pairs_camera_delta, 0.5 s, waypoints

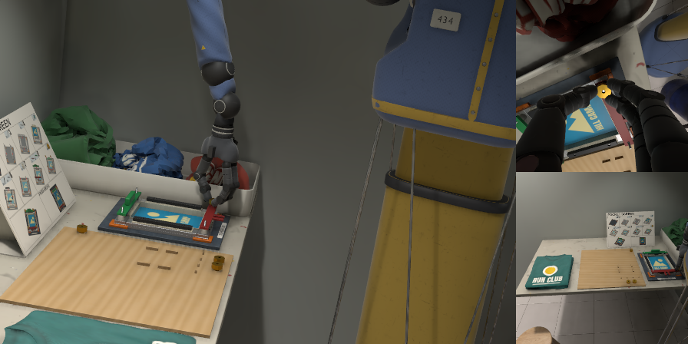R -124 68 2292, -15 95 28, 84 27 -46, 13, tips 0 -19 177, 15 17 178, -15 17 178. Camera 803, 15 -95 -28

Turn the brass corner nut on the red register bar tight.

position x=+2 y=-1 z=+1 rotation rx=-8.1 ry=+52.5 rz=+15.5 grip=-13 thumb thumb_x=+0 thumb_y=+12 thumb_z=-5 index index_x=+0 index_y=-9 index_z=-3 middle middle_x=+0 middle_y=-8 middle_z=-3
